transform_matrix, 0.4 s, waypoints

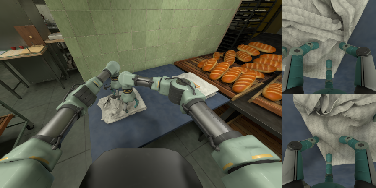R 542 82 46, 1 1 -100, 94 -33 0, 62, tips 0 -39 147, 34 20 147, -33 19 147. L 672 181 43, 0 0 -100, 33 94 0, 62, tips 0 39 147, 34 -19 147, -34 -20 147. Base. Head 0 42. Camera 111 1 564, 74 0 -67, 0 -100 0
right matrix: 0.328 0.945 0.007 0.542 0.945 -0.328 0.006 0.082 0.008 0.005 -1.000 0.046; gripper: 0.062; thumb: 0.000 -0.039 0.147; index: 0.034 0.020 0.147; middle: -0.033 0.019 0.147
left matrix: -0.945 0.328 0.001 0.672 0.328 0.945 -0.001 0.181 -0.001 -0.001 -1.000 0.043; gripper: 0.062; thumb: 0.000 0.039 0.147; index: 0.034 -0.019 0.147; middle: -0.034 -0.020 0.147
base: 0.000 0.000 0.000
head: 0.000 0.735

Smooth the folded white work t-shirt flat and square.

right matrix: 0.327 0.945 0.006 0.537 0.945 -0.328 0.004 0.092 0.006 0.004 -1.000 0.031; middle: -0.034 0.020 0.147
left matrix: -0.945 0.326 0.004 0.668 0.326 0.945 -0.001 0.191 -0.004 0.000 -1.000 0.031; gripper: 0.063; index: 0.035 -0.020 0.146; middle: -0.035 -0.020 0.147
